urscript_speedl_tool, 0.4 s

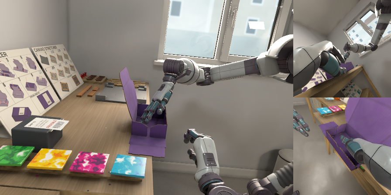R 136 362 924, 35 93 -16, -83 22 -52, 36, tips 76 127 91, 38 177 120, 6 190 125. L 195 361 671, -19 35 91, 8 94 -35, 18, tips 22 -39 153, 30 -77 155, 6 -77 155. Base. Camera 1227, 3 28 96, 99 -10 0

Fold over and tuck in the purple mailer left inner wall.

speedl(in_tool([-0.020, -0.006, 0.054, 0.00, 0.00, 0.00]), a=5) # right
rq_move(179) # right
set_thumb([-0.006, 0.002, 0.002]) # right
set_index([0.000, 0.000, 0.000]) # right
set_middle([-0.001, 0.005, -0.005]) # right
speedl(in_tool([-0.089, 0.149, -0.020, 0.22, -0.44, -0.12]), a=5) # left
rq_move(217) # left
set_thumb([0.000, 0.000, 0.000]) # left
set_index([0.000, 0.000, 0.000]) # left
set_middle([0.000, 0.000, 0.000]) # left
set_base([0.000, 0.000, 0.000])
